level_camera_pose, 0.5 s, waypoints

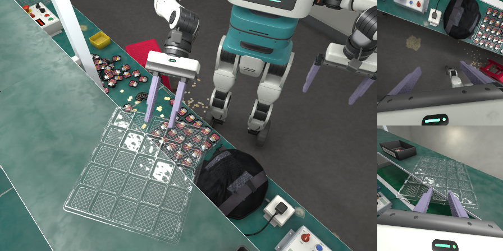R -71 602 401, -24 53 -81, -96 0 28, 52. L 437 685 560, 0 100 0, -94 0 35, 128. Camera 1086, 0 84 54, 100 0 0
R482650350476553419404500528052 L609671390500600500406500535128

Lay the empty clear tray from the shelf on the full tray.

R521646378464559428410499543049
